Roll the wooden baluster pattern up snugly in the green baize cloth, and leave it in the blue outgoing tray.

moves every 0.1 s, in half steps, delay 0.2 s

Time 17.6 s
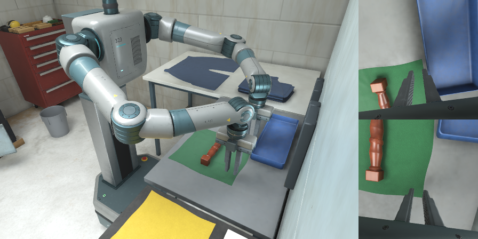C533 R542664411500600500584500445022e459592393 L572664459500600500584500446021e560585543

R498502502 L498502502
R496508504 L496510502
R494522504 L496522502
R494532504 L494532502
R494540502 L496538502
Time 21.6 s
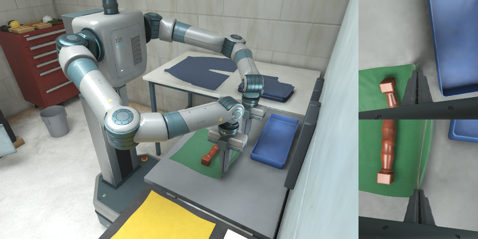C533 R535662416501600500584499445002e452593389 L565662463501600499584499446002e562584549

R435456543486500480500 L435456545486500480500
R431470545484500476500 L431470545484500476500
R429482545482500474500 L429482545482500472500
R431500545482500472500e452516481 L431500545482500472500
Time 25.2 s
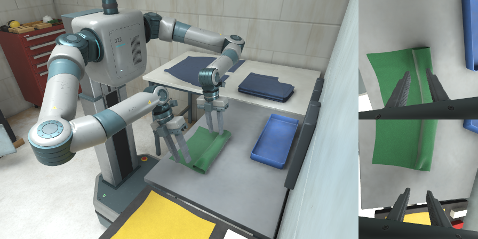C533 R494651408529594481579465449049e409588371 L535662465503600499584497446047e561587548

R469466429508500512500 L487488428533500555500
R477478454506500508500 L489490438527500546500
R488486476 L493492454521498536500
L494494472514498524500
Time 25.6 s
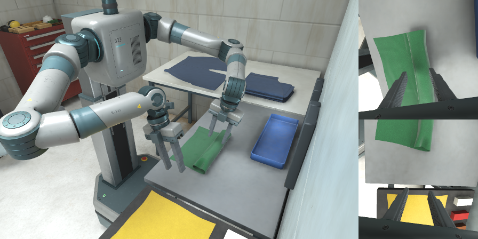C533 R490646397523596485581473448049e399581368 L534660454476596516580529448055e554588529

hold
L498496496
hold
L500498502500500500500
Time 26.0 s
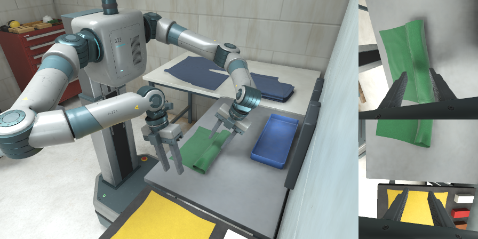C533 R489646395522596486581474447049e398581368 L533660450466591522577540450055e549589521

hold
hold
hold
hold
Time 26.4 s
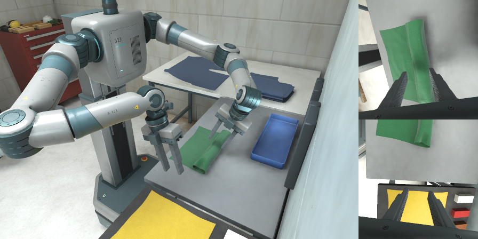C533 R489646396522596486581474447049e398581368 L533660450466591522577540450055e549589520

hold
R500498504 L500498504
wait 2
L498510504
L496522506
L490540510
L486550512
L484548514
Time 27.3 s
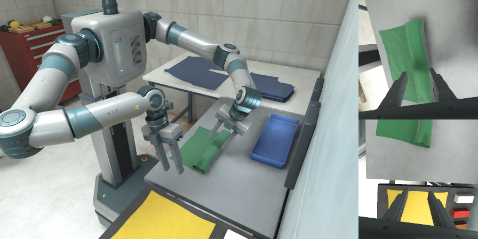C533 R489646396522596486581474447049e398581368 L533662451466591522577540450055e549590521

L488538512500500500497
L494526506
L500518504
hold
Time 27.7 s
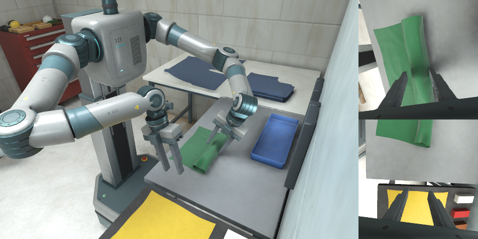C533 R489646396522596486581474447049e398581368 L531670452466591522577541450052e548594522

L502504502
L500502502
L500502502500500500492
hold
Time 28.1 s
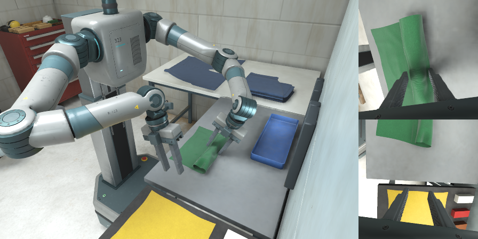C533 R489646396522596486581474447049e398581368 L531671452466591522577541450052e548595521

hold
hold
L498500502498500500490
L498500502498500500490
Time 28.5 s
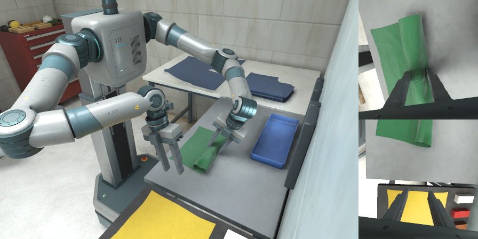C533 R489646396522596486581474447049e398581368 L531671452466591522577541451044e547595521

L500498502500500500490
L500496502500500500490
L500498502500500500490
L500498502500500500490
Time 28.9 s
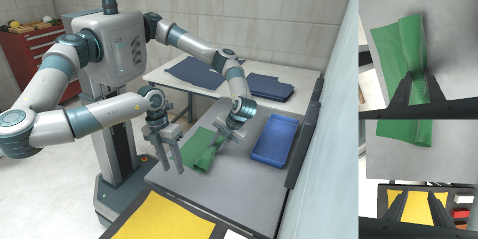C533 R489646396522596486581474447049e398581368 L531671452466591522577541450031e547595521

L498498502500500498490
hold
hold
L500498504500500500500
hold
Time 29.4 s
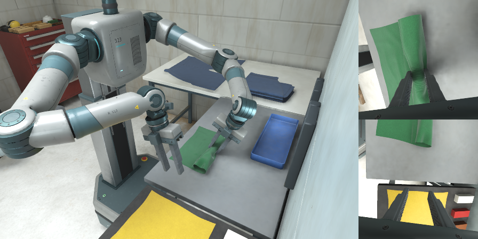C533 R489646396522596486581474447049e398581368 L531671452466592522577540450031e547595521

hold
hold
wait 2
L498496502494500494500
L498494504490500484500
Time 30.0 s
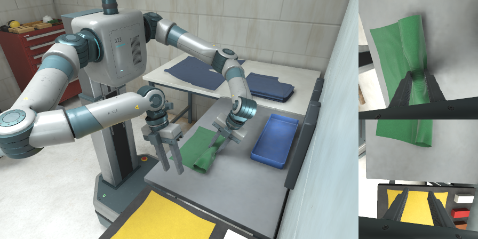C533 R489646396522596486581474447049e398581368 L531671452466591522577541450031e547595521

L496492506480500470500
L494490508471500456500
L490490508463500445500
L488490510459500439500
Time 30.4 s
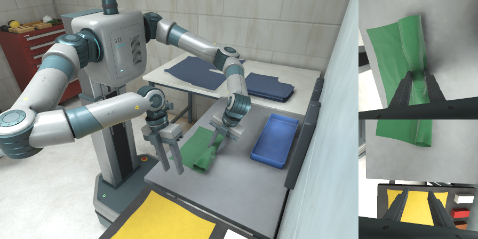C533 R489646396522596486581474447049e398581368 L531671452483598512582521447031e551593527

L486490508457500435500
L486490510455500435500
L484492510455500433500
L486494510455500435500e490534500
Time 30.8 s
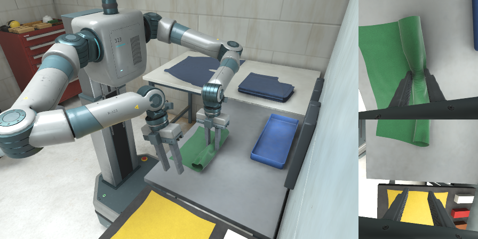C533 R489646396522596486581474447049e398581368 L530670453514599492583484446031e556590535

L484494508455500437500e480546486
L486496506459500441500e474550478
L486496504465500451500e477528466
L490496504475500466500e481504462
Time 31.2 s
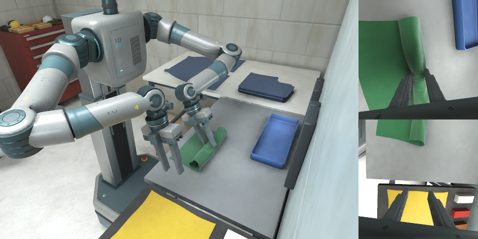C533 R489646396522596486581474447049e398581368 L528669455547583470570445455031e554595534

L494496502484500480500e488492470
L498496502492500490510
L500496502496500496507
hold
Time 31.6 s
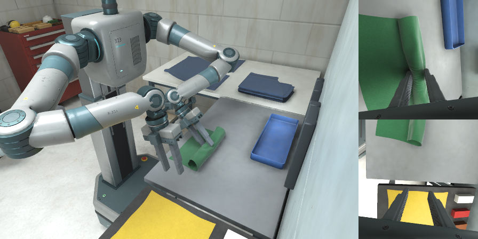C533 R489646396522596486581474447049e398581368 L527668455559570461559429462040e551596529

hold
L500502504
L496496506e500490494
L490492510502500502500e502478490
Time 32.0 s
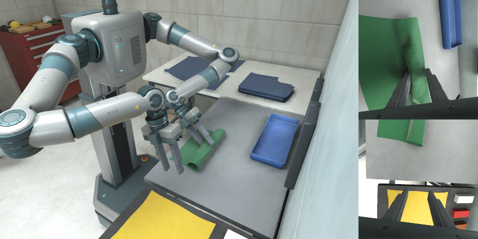C533 R489646396522596486581474447049e398581368 L526669455559570461559429462037e551596529

L486486512508500510503
L486482514516500520505
L492484510525500536500
L500490504535500551503
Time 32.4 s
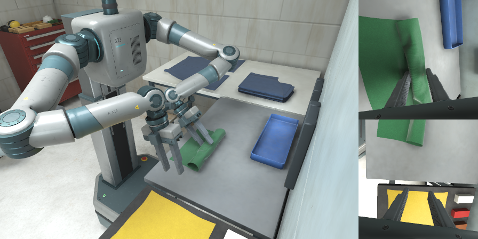C533 R489646396522596486581474447049e398581368 L524667456555576464563434459043e552592528

L504494500541500561500
L506492496543500567504
L504490496541500569500
L504488494541500571503
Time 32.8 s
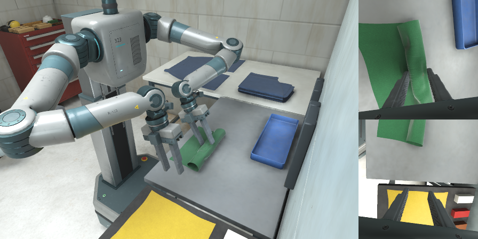C533 R489646396522596486581474447049e398581368 L525667456528595484579468448050e556584532

L504486496541498571500
L504486496543500569503
L500488498539500565500
L496494500535500559500
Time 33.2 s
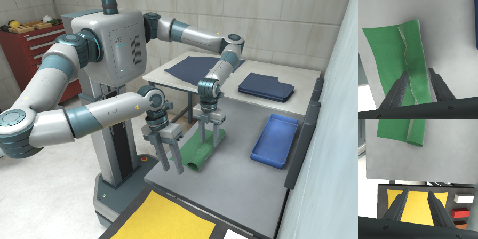C533 R489646396522596486581474447049e398581368 L527665456496600504584506446056e556583532

L490508504525500544500
L486524510518500528500
L486530512508500514500
L488530510504500506496
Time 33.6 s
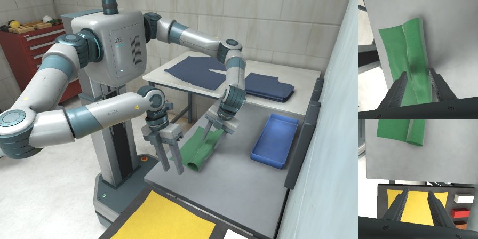C533 R489646396522596486581474447049e398581368 L526667455468592521577539450056e552588526

L494522506
L500516502500500500493
hold
L502506502500500500460
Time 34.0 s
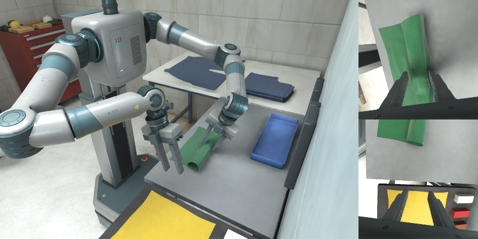C533 R489646396522596486581474447049e398581368 L525670456466591522577541450044e551591525

L500502502500500500460
L500500502500500500490
L500500504500500500490
L500500504500500500490
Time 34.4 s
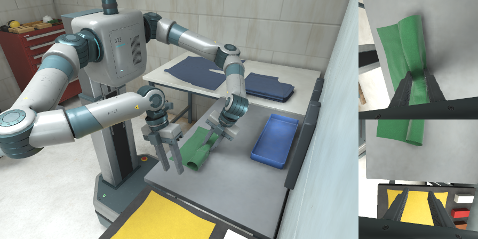C533 R489646396522596486581474447049e398581368 L525671456466591522577541450031e551591525

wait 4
L498500504494500492500
L498498504490500484500
L496496506480500470500
L494492508471500456500
L492490508463500445500
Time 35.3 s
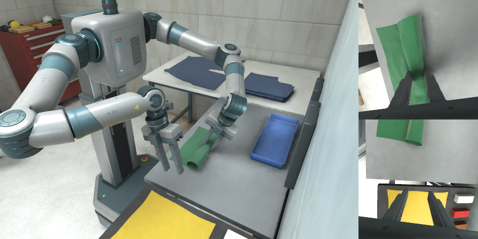C533 R489646396522596486581474447049e398581368 L525671456470594519579535449031e552590527

L488488510457500437500
L488490510455500435500
L486492510455502435500
L486494508455502435500
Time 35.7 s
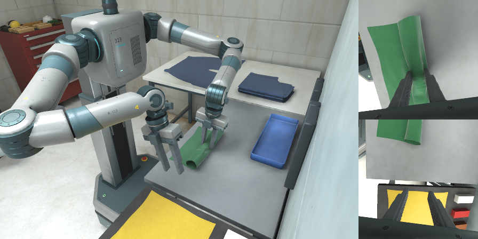C533 R489646396522596486581474447049e398581368 L524670457501600501584500446031e557584533

L486494508455502433500
L486496508455500435500
L486498508457500441500
L488498506465500453500
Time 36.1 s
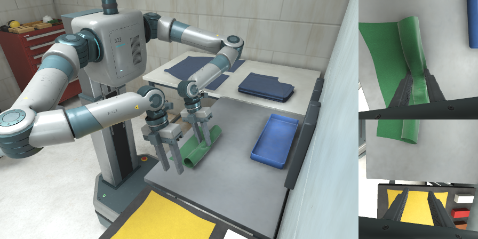C533 R489646396522596486581474447049e398581368 L522669459540588475573453451031e555586530

L490498504475500466500
hold
L496498502492498490510
L500498502496498496507
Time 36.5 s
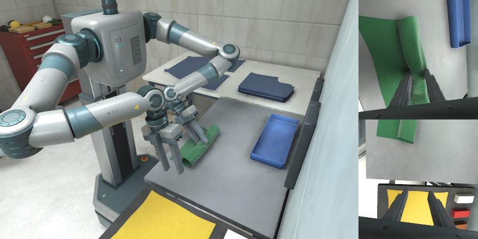C533 R489646396522596486581474447049e398581368 L520669459557573462561432460031e550593525

L496502504
L496496506500500500500e498490492
L490490510502500502500e500478488
L486484512508500510500e508466496
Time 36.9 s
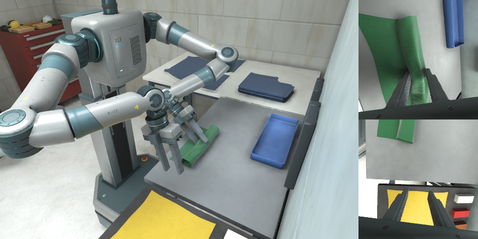C533 R489646396522596486581474447049e398581368 L520669459559570461559429462038e550594524

L486480512516500520505
L492484510525500536500
L500490504533500551504
L506494500539500561500
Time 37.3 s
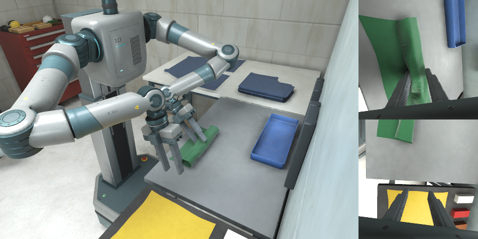C533 R489646396522596486581474447049e398581368 L518667461555576465564435459043e551588524

L506494496543500567504
L506492494543500569500
L504488494543500571503
L504486496541498571500
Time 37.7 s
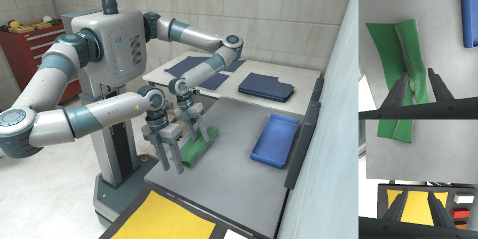C533 R489646396522596486581474447049e398581368 L519666460524596487581473447050e557580532

L504484496541498569503
L500488498539500565500
L496494500535500559500
L490510504525500544500
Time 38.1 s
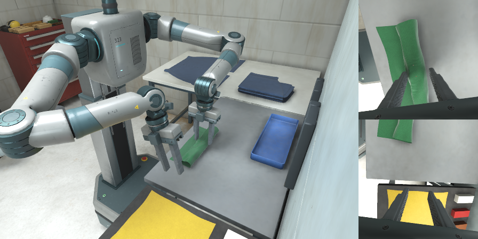C533 R489646396522596486581474447049e398581368 L521665459487599510583517447056e556581532

L486524510518500530500
L486530512
L488530512504500506496
L494522506
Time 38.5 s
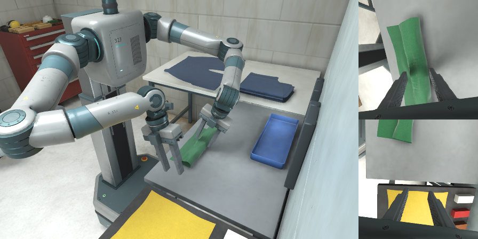C533 R489646396522596486581474447049e398581368 L519667460466592521577540450056e553587528

L498518502500500500490
hold
L502504502
hold
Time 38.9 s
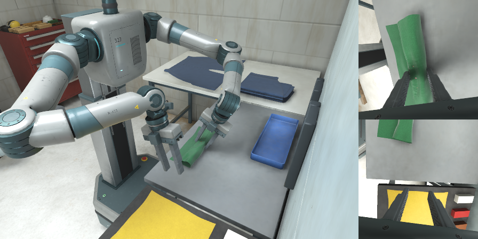C533 R489646396522596486581474447049e398581368 L518671460466591522577541451044e553590528

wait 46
L500500502500500500490
L500500502500500500490
L500500502500500500490
hold
hold
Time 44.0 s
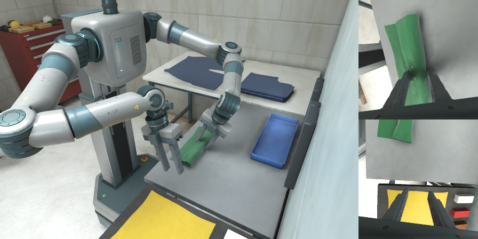C533 R489646396522596486581474447049e398581368 L519671460466591522577541451044e553590528

hold
L498498502500500500490
L498498502500500500490
L498498502500500500490
L500498502498500500490
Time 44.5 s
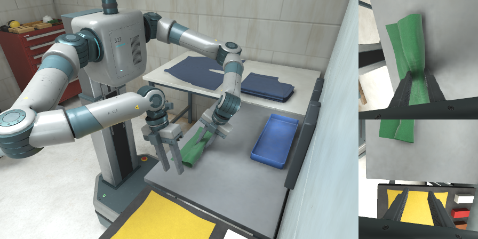C533 R489646396522596486581474447049e398581368 L519671460466591522577541451031e553590528

L500498502498500500490
hold
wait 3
L498496504496500492500
L496496504490500484500
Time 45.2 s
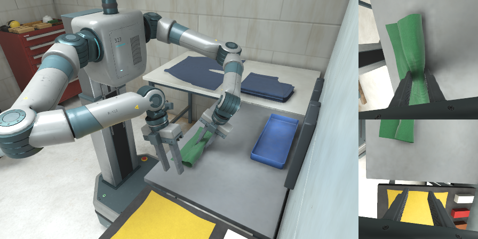C533 R489646396522596486581474447049e398581368 L519671460466591522577541451031e553590528

L496494506480500470500
L494492508471500456500
L492490510463502445500
L488488510459502437500
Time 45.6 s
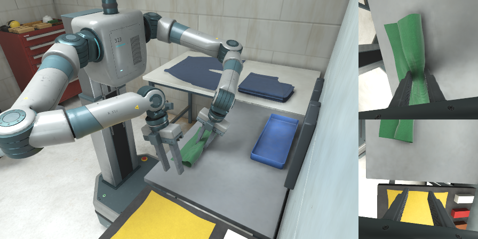C533 R489646396522596486581474447049e398581368 L518671460479597514582525448031e555586531

L486490510457502435500
L486492508455500433500
L486492508453500433500
L486494508453500433500
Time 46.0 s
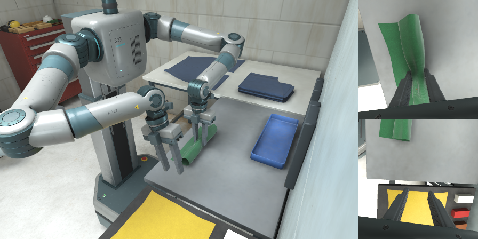C533 R489646396522596486581474447049e398581368 L517670462514599492583484446031e557581532

L486496508455500437500
L486496506459500441500
L488496504465500453500
L490496502475500466500
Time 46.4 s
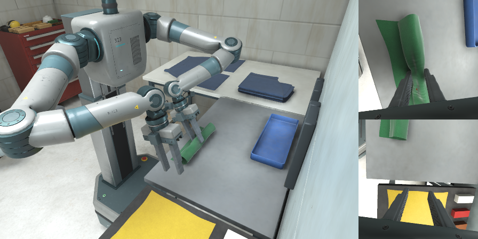C533 R489646396522596486581474447049e398581368 L515670463547583470569444455031e552586524

L494496502484500480500
L496496502492500490510
L498498504496500496507
hold
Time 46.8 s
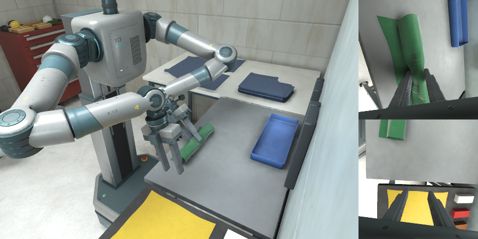C533 R489646396522596486581474447049e398581368 L514669463559570461559429462040e547592519

hold
hold
L496496506e500486492
L490490510504500502503e500478488
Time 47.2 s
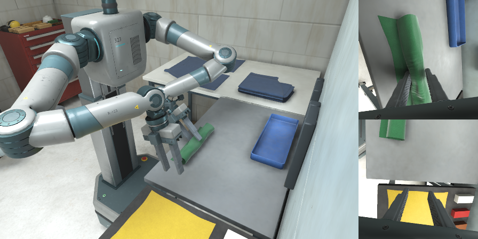C533 R489646396522596486581474447049e398581368 L514669463560570461559429462037e547592519

L486484512508500510500e508466496
L486480512516500522504e520458514
L492484508525500536500e539446541
L498490504533500551503e547440559
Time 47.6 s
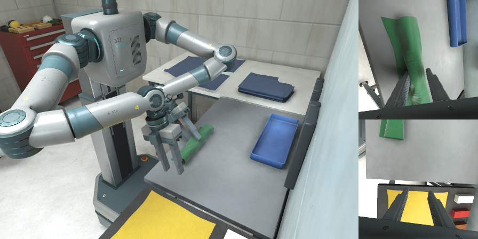C533 R489646396522596486581474447049e398581368 L512667465555576465563435459043e548588518

L504494500539500561500
L506494498543500567503
L506492496543500569500
L506488494543500571504
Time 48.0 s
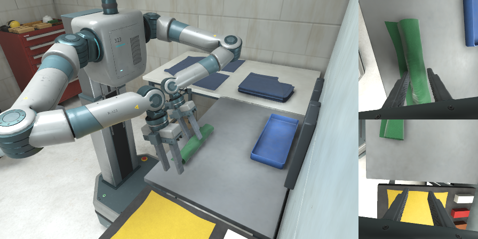C533 R489646396522596486581474447049e398581368 L512667465532593481577463449049e555579527

L504486494541498571500
L504484494541498569503
L502488498539498565500
L498494500535500559500
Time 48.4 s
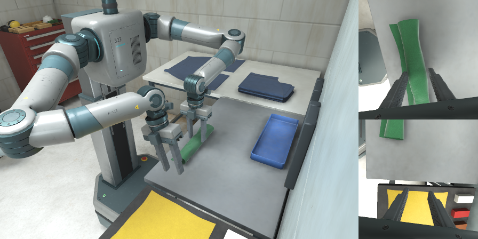C533 R489646396522596486581474447049e398581368 L514665464495600504584506446056e557577533

L490510506525500544500
L484524510516500530500
L484530512
L488528510504502506496
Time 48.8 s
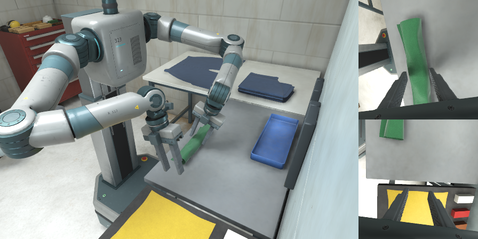C533 R489646396522596486581474447049e398581368 L513666464469593520578537450056e555584530

L494522506
L500518502500500500488
hold
L502504502500500500490
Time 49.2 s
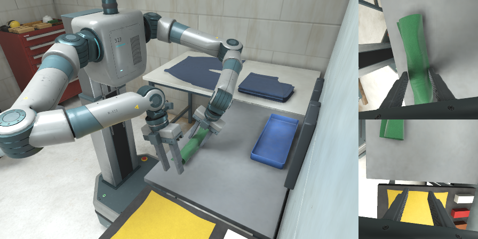C533 R489646396522596486581474447049e398581368 L512670464466591522577540450044e554587530

L500500502500500500490
L500500502500500500490
L500500502500500500490
L500498502500500500490
